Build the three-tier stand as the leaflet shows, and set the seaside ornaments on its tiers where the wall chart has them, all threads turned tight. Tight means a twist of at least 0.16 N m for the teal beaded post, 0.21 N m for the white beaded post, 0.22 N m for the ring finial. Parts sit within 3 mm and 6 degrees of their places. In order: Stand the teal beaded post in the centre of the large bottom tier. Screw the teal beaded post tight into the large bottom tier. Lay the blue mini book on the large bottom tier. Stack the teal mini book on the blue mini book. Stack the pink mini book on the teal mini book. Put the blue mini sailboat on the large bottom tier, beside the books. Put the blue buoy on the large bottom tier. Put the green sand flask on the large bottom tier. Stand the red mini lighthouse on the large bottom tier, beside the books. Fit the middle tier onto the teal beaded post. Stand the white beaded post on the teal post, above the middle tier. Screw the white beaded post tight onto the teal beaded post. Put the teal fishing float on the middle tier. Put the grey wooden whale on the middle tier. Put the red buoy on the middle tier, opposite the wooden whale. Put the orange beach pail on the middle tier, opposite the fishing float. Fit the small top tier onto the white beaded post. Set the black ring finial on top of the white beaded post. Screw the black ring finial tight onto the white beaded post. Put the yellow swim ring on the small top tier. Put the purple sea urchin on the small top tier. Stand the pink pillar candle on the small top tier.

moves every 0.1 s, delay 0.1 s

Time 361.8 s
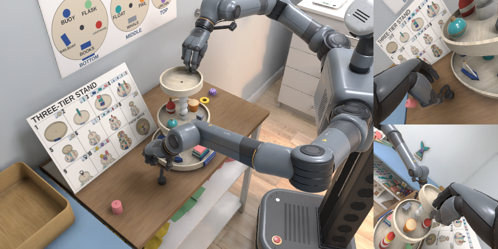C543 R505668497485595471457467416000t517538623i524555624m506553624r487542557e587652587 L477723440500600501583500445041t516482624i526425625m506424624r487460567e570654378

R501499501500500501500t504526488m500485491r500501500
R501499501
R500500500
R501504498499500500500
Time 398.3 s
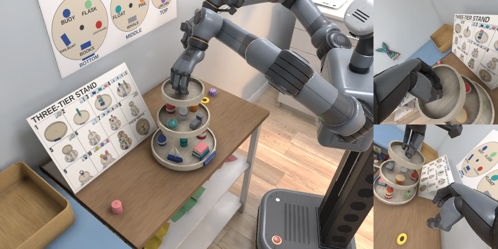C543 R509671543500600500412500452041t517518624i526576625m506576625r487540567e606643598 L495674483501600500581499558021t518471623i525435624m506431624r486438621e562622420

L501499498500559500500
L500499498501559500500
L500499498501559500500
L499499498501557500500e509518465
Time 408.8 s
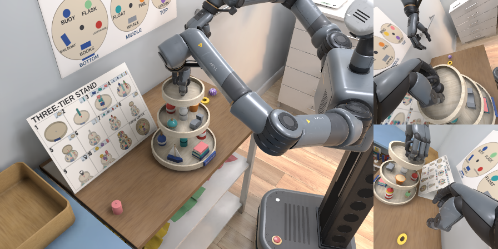C543 R509671542500600500412500452041t517518624i526576625m506576625r487540567e606643598 L496674482501600501493501400040t517482623i526426624m506425624r485425621e554648401

hold
L500499499
hold
L501500499500487500500
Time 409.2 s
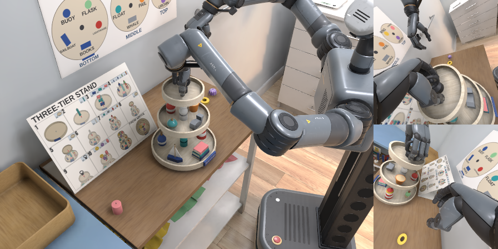C543 R509671542500600500412500452041t517518624i526576625m506576625r487540567e606643598 L496674482501600501493501400040t517482623i526426624m506425624r485425621e554648401

L501500499499465500500
L502500499500450501500
L502499501500448501500
L502499502500448501500
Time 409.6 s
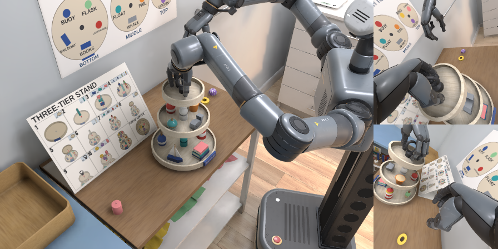C543 R509671542500600500412500452041t517518624i526576625m506576625r487540567e606643598 L496674481501600500546500411040t517482623i526425624m506425624r485425621e562644391

L500500503500447501500e508484501
L500500503501447501500
L500499502500445501500
L500500501500442500500e487484534
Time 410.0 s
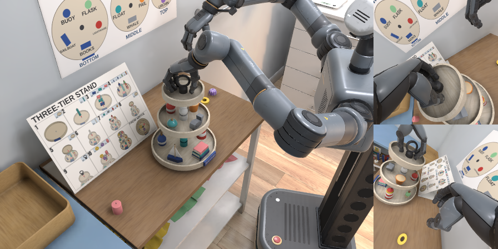C543 R508671542500600500412500452041t517518624i526576625m506576625r487540567e606643598 L496674482501600501595499470040t517482623i526425624m506425624r485425621e562638396

L499500502499441500500
L498499502499441501500t500498500i500501500m500502500r500502500
L498500502498441500500t500495500i500504500m500505500r500505500e490482557
L499500501498443500500e503472562
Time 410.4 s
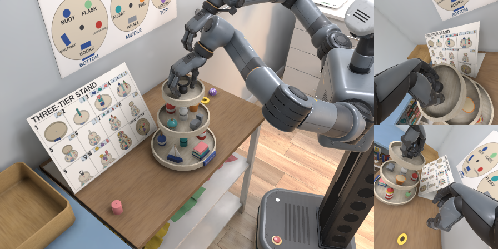C543 R509671542500600501412500452041t517518624i526576625m506576625r487540567e606643598 L496674483501600502584498554038t517481623i526426624m506426624r485426621e556631416

L500498500498463501500t500496500i500503500m500505500r500504500e509476544
L500497500499486501500t500497500i500503500m500505500r500504500
L500499498t500497501i500503501m500500499r500504500e503494505
L500500497t500497500i500503500m500500499r500504500
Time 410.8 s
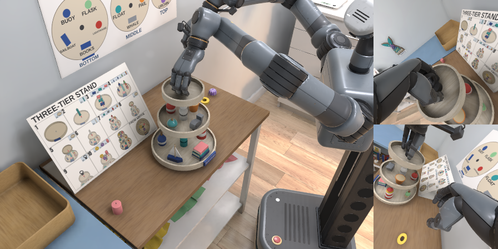C543 R509671543500600500412500452041t517518624i526576625m506576625r487540567e606643598 L495674483500600501552499585029t517476623i526431624m506430625r485431621e559625427

Lt500496500i500504500m500499500r500504500
L500500500500503500500t500501500i500505500r500504500
L499500500500522500500t500501500i500502500r500504500
L500500499500545500500t500494499i500502499m500501500r500501500
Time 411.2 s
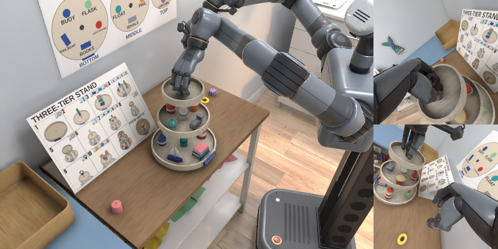C543 R509671543500600500412500452041t517518624i526576625m506576625r487540567e606643598 L495674483501600501557499582027t517475624i525434625m506430625r486436621e559624423

L501499499500556500500t501487497i500505498m500504499
L502499499501559500500t501483496i499507498m500505499
L501499499501559500500t500483495i499508498m500504499
L500499498500559500500t500483495i499508498m500504499r500501500
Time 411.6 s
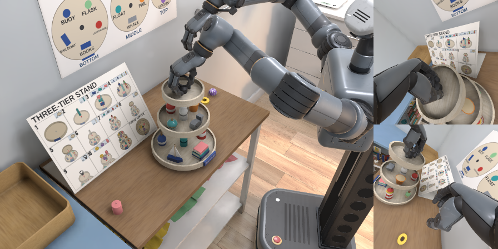C543 R509671542500600500412500452041t517518624i526576625m506576625r487540567e606643598 L496674483501600500600499502021t518472623i525436624m506432624r486437621e563630402

L500499497500556500500m500505498e510516469
L499499497501553500500
L498499498501552500500t500484495
L497499498501551500500e485529497
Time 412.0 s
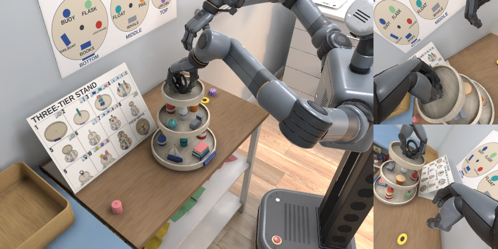C543 R509671542500600500412500452041t517518624i526576625m506576625r487540567e606643598 L496674483501600499576499436021t518471623i525436624m506432624r486438621e565637392

L497499499501552500500e474540507
L497499498501556499500
L497499499501549499500t499490497i500505498m500503499
R499501502 L497499501501528500500t500499500i500501500m500501500
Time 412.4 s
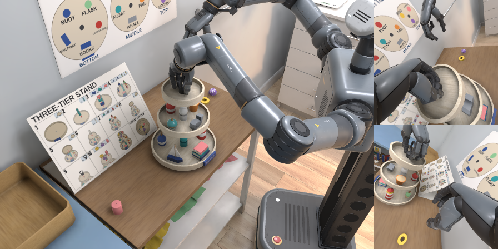C543 R509671542500600501412500452041t517518624i526576625m506576625r487540567e606643598 L496674482500600500500500400021t518472623i525436624m506432624r486438621e555650398

L497499501t499501500i500499500m500499500r500499500
Lt499501500m500498500r500498500
L498499500t499501500i500498500m500497500r500497500
Lt499501500i500498500m500497500r500497500
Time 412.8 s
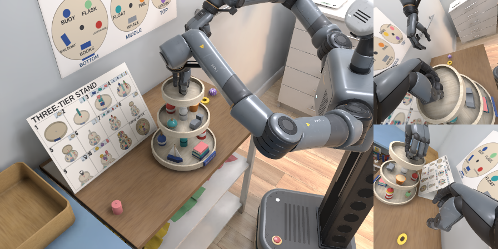C543 R509671542500600500412500452041t517518624i526576625m506576625r487540567e606643598 L496674482500600501493501400026t519475624i525434624m506431624r486437621e553650400

L499500499500490499500t499507500i501492500m500493500r499490500
L501500499500468499500t498508499i501491500m500495500r499490500
R501499499 L502500498500450500500i501494500m500498500
L503499499500445501500t499502500
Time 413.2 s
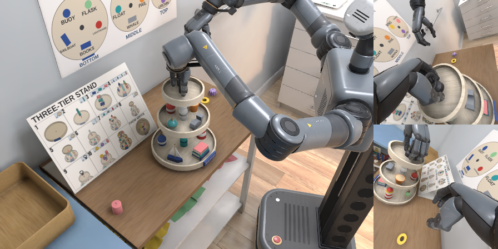C543 R508671542500600500412500452041t517518624i526576625m506576625r487540567e606643598 L495674481501600500534500406041t517482623i526425624m506424624r485426621e559648393

L502499502500446500500t500494500i500503500m500503500r500504500e515483490
L501500503500446500500i500504500m500504500
L500501503500449501500t500495500i500504500m500504500r500505500
L499500502500467501500t500496500i500504500m500504500r500504500
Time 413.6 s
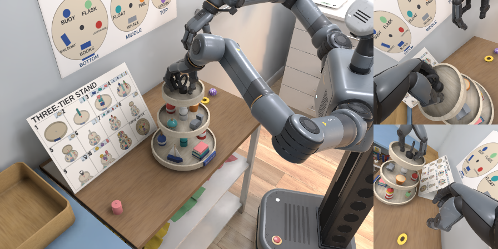C543 R509671542500600500412500452041t517518624i526576625m506576625r487540567e606643598 L496674482502600500587499451033t517477623i526428624m506428624r485429621e562642393

L499500501500487501500i500504500m500504500r500504500
Lt500497500i500504500m500504500r500504500
L499500499t500497500i500504500m500504500r500504500
L499500500t500501500i500504500m500499500r500504500
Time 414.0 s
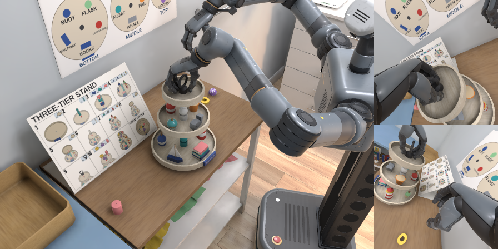C543 R509671542500600500412500452041t517518624i526576625m506576625r487540567e606643598 L496674482501600501595500469025t517475623i525433625m506433624r486435621e561641394

L499500501500502500500i500499500m500499500r500503500
L499500500500516500500t500493498i500502499m500502499
L500500499500533500500t501487497i500505498m500504499
L500500498500541500500t501484496i499507498m500505499e503507491
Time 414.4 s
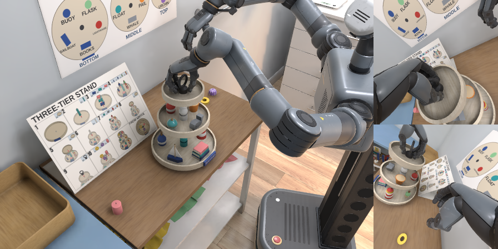C543 R509671542500600500412500452041t517518624i526576625m506576625r487540567e606643598 L496674483501600500585500447023t518474623i525435624m506433624r486438621e562643392

L499500499501543500500t500485496i499507498
L499500499501543500500t500484496i499508498m500505499
L499500499500541500500m500505498
L499500500500527500500
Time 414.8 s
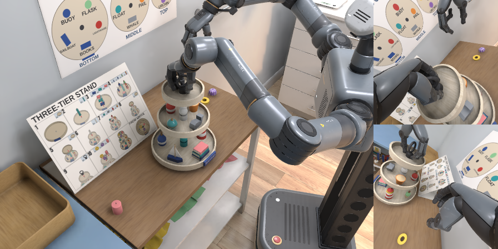C543 R509671542500600500412500452041t517518624i526576625m506576625r487540567e606643598 L496674482500600501544500410022t518472623i525435624m506433624r486438621e559647393

L498500501501511500500
hold
hold
Lt499487497i500506499m500504499
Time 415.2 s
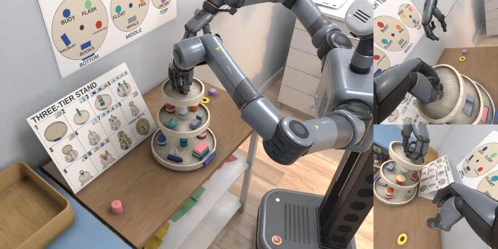C543 R509671542500600500412500452041t517518624i526576625m506576625r487540567e606643598 L496674482500600501529501404025t518475623i525434624m506433624r486438621e558648394

Lt500495499i500502500m500502500
Lt500501500i500499500m500499500
L499500501t500501500m500499500r500498500
L499500501t500501500i500498500m500498500r500497500
L499500500t500501500i500497500m500497500r500497500
Lt499504500i501495500m500495500r499494500
Lt499511500i501489500m500490500r499489500
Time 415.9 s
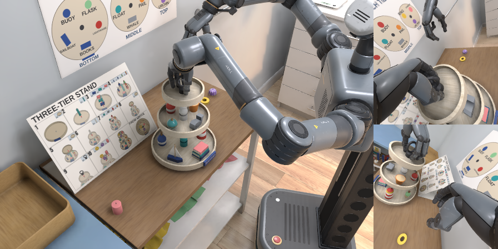C543 R509671542500600500412500452041t517518624i526576625m506576625r487540567e606643598 L496674482500600501529501404032t518478624i526430624m506428624r486432621e558648394

Lt498516499i501486500m500487500r499483500
Lt499511500i501489500r499488500
Li501494500m500494500r499492500
hold
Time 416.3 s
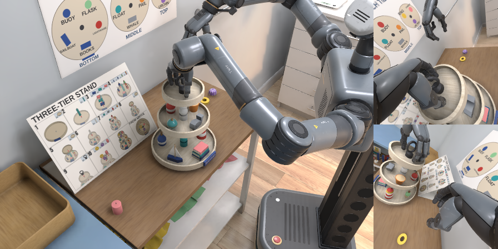C543 R509671542500600500412500452041t517518624i526576625m506576625r487540567e606643598 L496674482500600501529501404058t517491623i527417624m506416624r484417621e558648394

L500498500
L500488500
L500476500
L501467500e500486509
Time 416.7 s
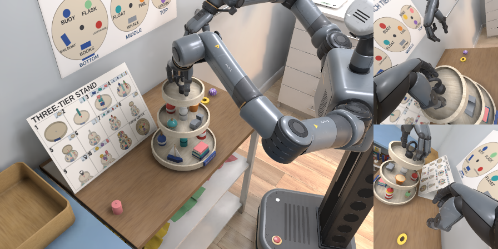C543 R508671542500600500412500452041t517518624i526576625m506576625r487540567e606643598 L495669482500600501529501404058t517491624i527417624m506416624r484416621e558647395

L501463500
L501467500
L500476500
L500486500
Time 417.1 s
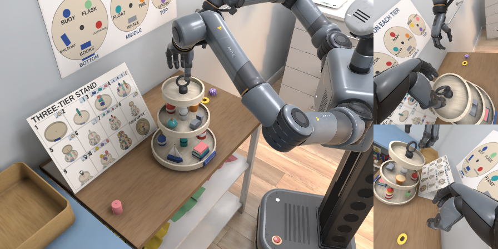C543 R509671542500600500412500452041t517518624i526576625m506576625r487540567e606643598 L496654482500600501529501404058t517491624i527417624m506416624r484416621e557642399

hold
hold
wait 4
L499500499
hold
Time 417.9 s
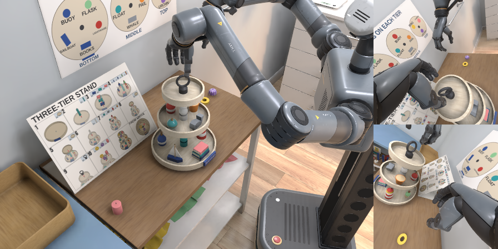C543 R508671542500600500412500452041t517518624i526576625m506576625r487540567e606643598 L496654482500600501529501404058t517491624i527417624m506416624r484416621e557641400

L500500500
hold
L500500499t500496500i500503500m500502500r500502500
L498498488499497500500t500493500i499505500m500505500r500505500
L495495474499494500500i500505500
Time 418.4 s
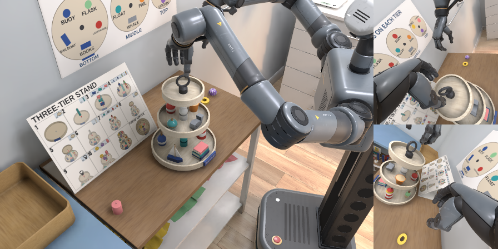C543 R508671543500600500412500452041t517518624i526576625m506576625r487540567e606643598 L495654479500600500532500405050t517486624i527420624m506419625r484419621e558641399

L492495462500492500500t500495500i500505500m500505500r500505500
L491498454501491500500t500499500i500501500m500501500e515500478
L490500451500491500500t500493499i500504500m500502500
L490501452500490500500t500500499i500501500m500501500r500501500
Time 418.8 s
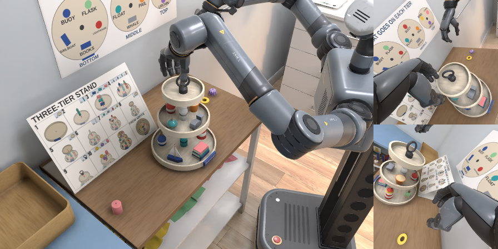C543 R509671542500600500412500452041t517518624i526576625m506576625r487540567e606643598 L491653459500600501544501410041t517481623i526424624m506422625r485423621e564642390

L490501453500490500500t500494500i500504500m500503500
L490501453500490500500t500502500i500499500m500502500
L490501452499490499500t500502501m500501500
L490502451499490499500e512500489
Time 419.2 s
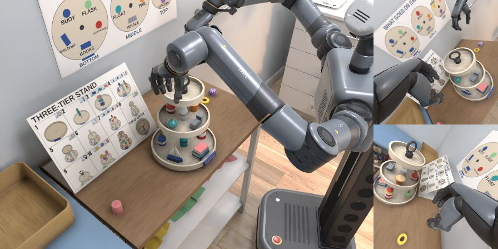C543 R509671542500600500412500452041t517518624i526576625m506576625r487540567e606643598 L486653438500600501557501418042t517482624i526424624m506424624r485423621e570644383

L489502452500490500500e512499490
L490501453500491501500
L491500460499492500500
L493500469499493500500
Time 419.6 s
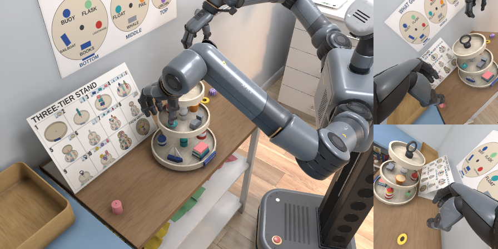C543 R509671542500600500412500452041t517518624i526576625m506576625r487540567e606643598 L482654419500600501568501426043t517483624i526424624m506424624r485423621e574644379

L496501483
hold
L501500500500500500500
hold
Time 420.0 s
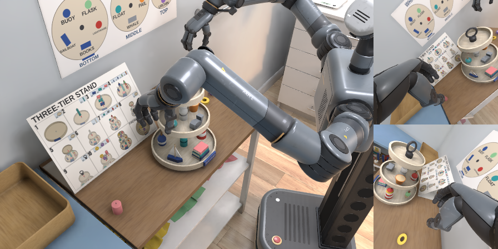C543 R508671542500600500412500452041t517518624i526576625m506576625r487540567e606643598 L482654416500600501569501428043t517483624i526424624m506424624r485423621e574645379

L500499500
R500497500e500497500 L500497500e500496501
R500491500e500491500 L500491501e500490500
R500485500e500484501 L500484501e500484500
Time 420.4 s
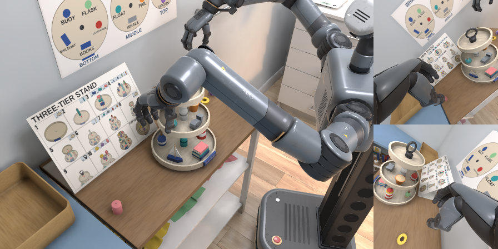C543 R508669542500600500412500452041t517518624i526576625m506576625r487540567e606641598 L481652416500600501569501428043t517483624i526424624m506424624r485423621e574643379

R501479500e501479500 L501479500e500479500
R501475500e500478499 L501475500e499478502
R500475500e500480499 L500475500e498480502
R500478500e500481500 L500478500e499481501
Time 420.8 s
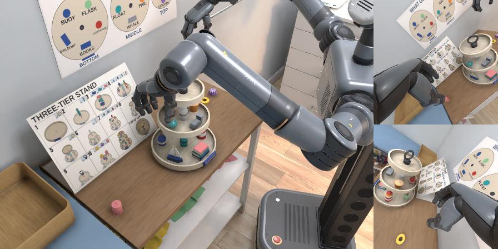C543 R509659542500600501412500452041t517518624i526576625m506576625r487540567e606632597 L482642416500600501569501428043t517483624i526424624m506424624r485423621e574634379

R500481500e500481501 L500482500e500481499
R500480500e500480501 L500480500e500479500
R500478500e500479500 L500478500e500478500
R500479500e501478500 L501479500e500479500
